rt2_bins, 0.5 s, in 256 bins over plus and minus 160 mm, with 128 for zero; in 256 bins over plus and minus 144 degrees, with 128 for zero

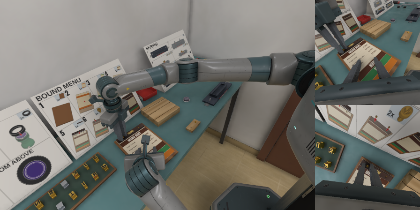R 766 -73 883, 0 -1 -100, -23 -97 1, 18. L 637 -14 879, 19 -75 -64, -97 -24 0, 50. Base. Camera 489 380 1454, 17 -76 -63, -98 -18 -5

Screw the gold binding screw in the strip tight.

0 128 128 128 128 128 181 220 128 128 128 128 128 128 155 128 128 128
